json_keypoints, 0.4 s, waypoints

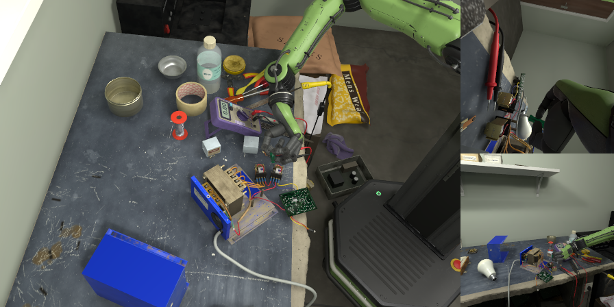R 466 -329 838, 90 22 -38, -19 97 13, 0, tips 17 35 106, 19 56 108, 6 44 66, -9 34 99. Camera 946 13 1737, -38 -39 -84, -77 64 5
{"arm": {"points": [358.2, -356.2, 883.2, 467.9, -339.3, 836.5, 464.1, -319.4, 839.2], "thumb": [17.3, 34.6, 105.9], "index": [18.7, 55.8, 108.2], "middle": [6.2, 44.2, 66.4], "ring": [-9.5, 34.1, 98.7]}}

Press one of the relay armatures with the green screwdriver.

{"arm": {"points": [357.6, -355.3, 880.9, 467.5, -339.3, 834.3, 463.7, -318.9, 837.0], "thumb": [17.9, 36.2, 104.5], "index": [19.6, 52.9, 106.3], "middle": [6.2, 44.3, 66.9], "ring": [-9.4, 34.0, 98.7]}}
